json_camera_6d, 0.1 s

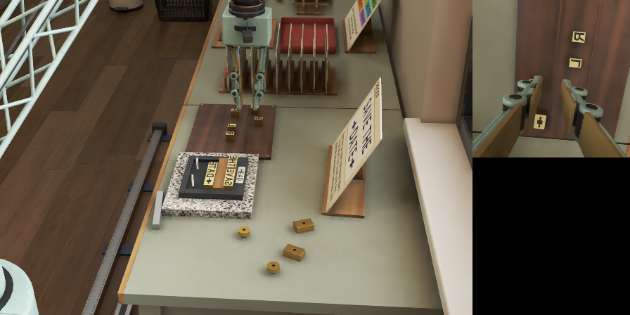R 30 -154 1896, 1 87 49, -99 -6 13, 29. Base. Camera 923, -2 -86 -51
{"arm": {"position": [0.030, -0.154, 1.896], "rotation": [-0.137, 0.491, -0.860, -0.990, -0.057, 0.126], "gripper": 0.029}, "base": [0.000, 0.000, 0.000]}

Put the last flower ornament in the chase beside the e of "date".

{"arm": {"position": [0.045, -0.174, 1.933], "rotation": [-0.146, 0.513, -0.846, -0.989, -0.054, 0.137], "gripper": 0.029}, "base": [0.000, 0.000, 0.000]}
